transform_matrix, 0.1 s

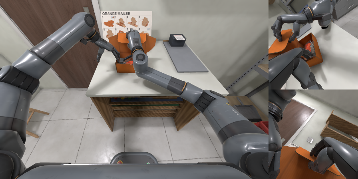R 722 31 990, 89 24 -40, 41 0 91, 23, tips 16 28 123, 25 62 126, 6 72 127, -15 74 124. L 657 167 890, 2 12 -99, -24 96 11, 96, tips 17 16 120, 30 -110 121, 6 -112 122, -18 -110 120. Base. Head 0 50. Camera 123 -1 1227, 65 0 -76, 0 -100 0
right matrix: -0.218 0.409 0.886 0.722 0.971 -0.002 0.240 0.031 0.099 0.913 -0.396 0.990; gripper: 0.023; thumb: 0.016 0.028 0.123; index: 0.025 0.062 0.126; middle: 0.006 0.072 0.127; ring: -0.015 0.074 0.124
left matrix: -0.971 -0.239 0.023 0.657 -0.234 0.964 0.123 0.167 -0.051 0.114 -0.992 0.890; gripper: 0.096; thumb: 0.017 0.016 0.120; index: 0.030 -0.110 0.121; middle: 0.006 -0.112 0.122; ring: -0.018 -0.110 0.120
base: 0.000 0.000 0.000
head: -0.001 0.872

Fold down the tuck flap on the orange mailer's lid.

right matrix: -0.199 0.494 0.846 0.721 0.972 -0.014 0.236 0.030 0.128 0.869 -0.478 0.970; gripper: 0.053; thumb: 0.018 0.007 0.123; index: 0.027 0.082 0.123; middle: 0.006 0.081 0.123; ring: -0.016 0.081 0.118
left matrix: -0.972 -0.237 0.002 0.658 -0.234 0.962 0.141 0.171 -0.035 0.137 -0.990 0.883; gripper: 0.095; middle: 0.006 -0.101 0.124; ring: -0.018 -0.108 0.120
head: -0.003 0.873
